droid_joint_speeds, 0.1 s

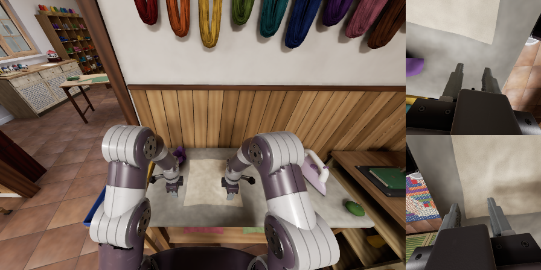R joints -10 19 23 112 0 26 -82, 396 -128 947, 0 0 -100, 100 2 0, 50. L joints -8 33 -6 128 -1 24 -80, 400 146 951, 0 0 -100, -100 -1 0, 36. Torso joints 730. Base. Camera 38 8 1618, 78 0 -63, 0 -100 1

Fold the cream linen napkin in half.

[-0.03, 0.00, 0.00, 0.00, -0.02, 0.01, 0.04, 0.47, 0.03, 0.00, 0.00, 0.01, 0.02, -0.01, -0.04, 0.62, 0.000, -0.008, -0.168, -0.01]
